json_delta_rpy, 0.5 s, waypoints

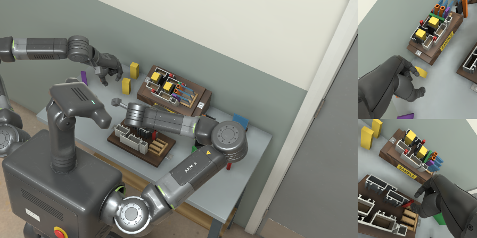R 437 -47 93, 6 -2 -100, 100 -6 6, 7, tips 15 31 124, 16 62 125, 6 44 68, -10 41 61, -22 40 56. L 510 192 128, 0 0 -100, -91 42 0, 19, tips 15 -23 124, 15 -71 126, 7 -43 74, -10 -40 66, -22 -39 59. Base. Camera -345 -509 1277, 57 27 -78, 50 -86 7

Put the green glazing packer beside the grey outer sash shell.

{"right": {"position": {"x": 25.8, "y": -27.0, "z": 13.4}, "rotation": {"roll": -2.1, "pitch": 0.4, "yaw": 11.0}, "grip": 0.45, "thumb": {"thumb_x": -0.5, "thumb_y": -26.7, "thumb_z": 0.2}, "index": {"index_x": -0.4, "index_y": 26.7, "index_z": 0.1}, "middle": {"middle_x": 0.0, "middle_y": -0.2, "middle_z": 5.7}, "ring": {"ring_x": -0.1, "ring_y": -0.9, "ring_z": 5.1}, "little": {"little_x": 0.0, "little_y": -0.2, "little_z": 3.7}}, "left": {"position": {"x": -0.8, "y": -2.6, "z": 0.9}, "thumb": {"thumb_x": 0.0, "thumb_y": 0.5, "thumb_z": 0.0}, "index": {"index_x": -0.1, "index_y": 0.5, "index_z": -0.1}, "middle": {"middle_x": -0.2, "middle_y": -0.1, "middle_z": -0.5}, "ring": {"ring_x": 0.0, "ring_y": 0.0, "ring_z": 0.2}, "little": {"little_x": 0.2, "little_y": 0.0, "little_z": 0.0}}}
